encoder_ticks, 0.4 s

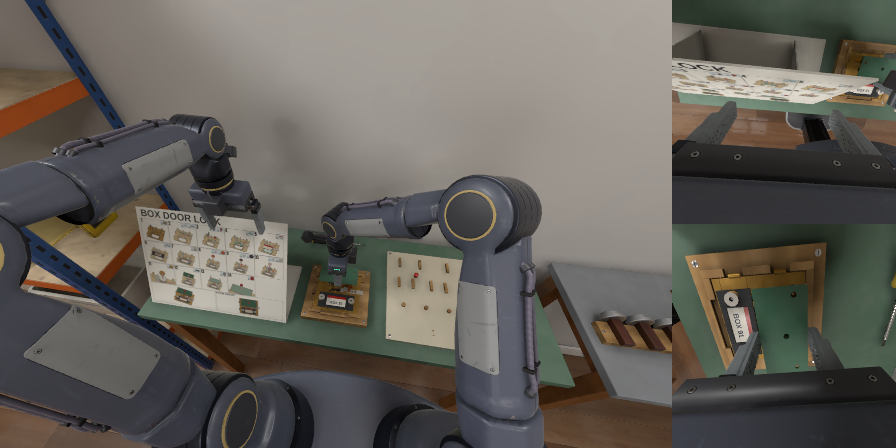R joints -29 53 7 91 -29 52 -35, 435 58 947, -1 0 -100, 100 0 -1, 56. L joints 1 6 0 97 -21 77 3, 404 300 1152, 0 0 -100, 0 -100 0, 110. Torso joints 577. Base. Camera 51 13 1590, 66 10 -74, 14 -99 0
1713,2655,2132,3081,1721,2640,1655,56,2061,2121,2048,3146,1814,2930,2088,110,577,0,0,2048

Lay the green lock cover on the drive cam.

1711,2652,2128,3087,1718,2632,1662,46,2061,2121,2048,3146,1814,2930,2088,110,577,0,0,2048
